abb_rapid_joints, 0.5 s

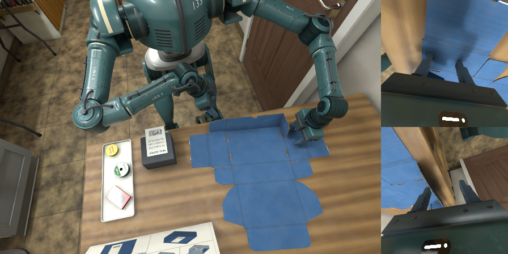R joints 78 25 -88 126 67 -70 26, 321 46 903, 11 43 -90, -97 24 -1, 70. L joints 67 50 -75 76 84 -83 -80, 519 320 816, -3 -12 -99, 97 -25 0, 57. Torso joints 361. Base. Camera 691 -132 1544, -44 9 -90, 32 94 -6
T_ROB_R: MoveAbsJ [77.6,24.8,-88.5,125.8,67.1,-69.9,26.2], vmax, fine, tool0;
T_ROB_R: g_MoveTo 69.7;
T_ROB_L: MoveAbsJ [67.5,50.1,-75.4,76.5,84.1,-82.7,-79.9], vmax, fine, tool0;
T_ROB_L: g_MoveTo 57.0;
Set_torso [360.7];
Set_base [0.0,0.0,0.0];

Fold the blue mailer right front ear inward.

T_ROB_R: MoveAbsJ [70.1,27.8,-95.8,125.2,56.2,-65.6,25.2], vmax, fine, tool0;
T_ROB_L: MoveAbsJ [67.2,49.8,-75.6,76.0,84.1,-82.5,-80.1], vmax, fine, tool0;
T_ROB_L: g_MoveTo 57.4;
Set_base [-0.1,0.0,0.0];
